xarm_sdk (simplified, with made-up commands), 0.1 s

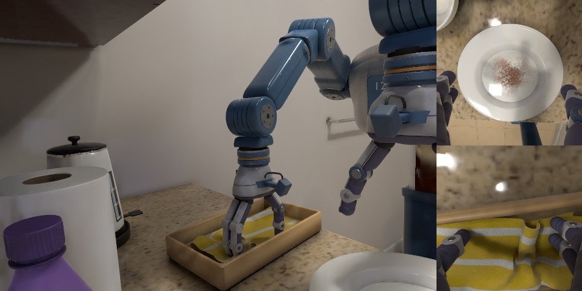R 648 -37 40, 1 3 -100, 100 3 1, 100, tips 0 -58 146, 12 59 147, -12 58 147. L 659 225 162, 0 0 -100, 0 -100 0, 126, tips 0 75 145, 12 -74 147, -12 -74 147. Camera 1006 357 302, -57 -81 -14, -81 58 -6
right.set_servo_cartesian([647.5, -37.1, 40.3, 179.5, -1.7, 91.6])
right.set_gripper_position(672)
right.move_thumb(0.0, -58.3, 145.9)
right.move_index(11.5, 58.6, 147.0)
right.move_middle(-11.5, 58.4, 146.8)
left.set_servo_cartesian([658.6, 225.2, 162.0, 180.0, 0.2, 0.0])
left.set_gripper_position(850)
left.move_thumb(0.0, 75.2, 145.4)
left.move_index(11.5, -74.1, 146.5)
left.move_middle(-11.5, -74.1, 146.5)

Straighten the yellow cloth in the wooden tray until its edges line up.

right.set_servo_cartesian([645.1, -37.8, 37.5, 179.5, -1.5, 92.8])
right.set_gripper_position(763)
right.move_thumb(0.0, -67.3, 143.9)
right.move_index(11.5, 65.5, 146.0)
right.move_middle(-11.5, 65.4, 145.8)
left.set_servo_cartesian([659.1, 224.9, 161.9, 180.0, 0.1, 0.0])
